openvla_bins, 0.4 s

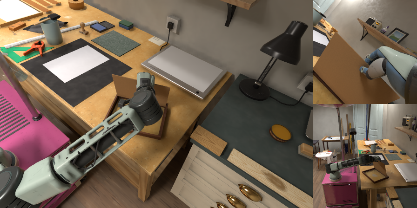R -60 -79 745, -9 8 99, 0 -100 8, 0, tips 14 40 101, 17 49 105, 3 46 104, -10 45 102, -23 45 92. Camera 1586, 9 -66 -75

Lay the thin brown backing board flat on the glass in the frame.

126 134 135 128 130 126 0 128 128 128 128 128 128 128 128 128 128 128 128 128 128 128
